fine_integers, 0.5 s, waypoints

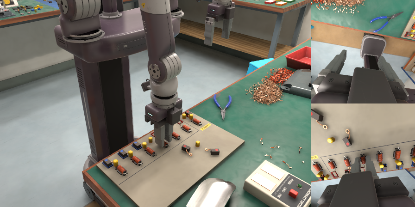R 409 -178 32, 0 0 -100, 0 -100 0, 19. L 289 215 202, -1 0 -100, 0 -100 0, 94. Base. Camera 819 -596 526, -61 58 -54, 69 72 -1
40925,-17822,3188,31386,-66,57,1939,28861,21539,20180,31385,-5,-109,9400,0,0,0

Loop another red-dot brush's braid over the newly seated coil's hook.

45273,-15522,5488,31265,2927,48,1939,28868,21551,20178,31390,-5,-103,9400,14,-5,1
